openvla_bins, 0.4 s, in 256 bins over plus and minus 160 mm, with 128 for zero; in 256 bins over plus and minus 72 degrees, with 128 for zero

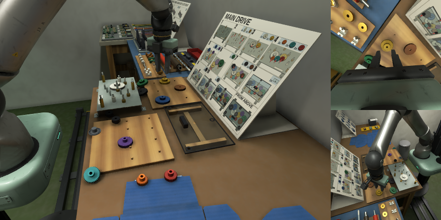R -11 -163 823, 1 85 53, 86 26 -45, 31. Base. Camera 362, -2 -85 -53

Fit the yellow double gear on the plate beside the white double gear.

133 128 130 128 128 129 72 128 128 128
